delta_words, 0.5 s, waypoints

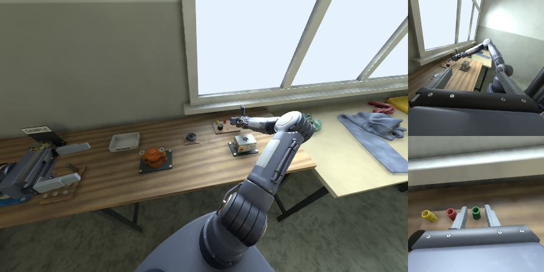R 214 627 773, -18 53 83, 98 0 20, 41. L -340 314 208, 92 7 39, 39 -12 -91, 110. Base. Camera 675, 0 72 69, 100 0 0

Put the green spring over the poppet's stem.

R down 4 away 1 tipaway 0 close 40 L right 0 tipaway 0
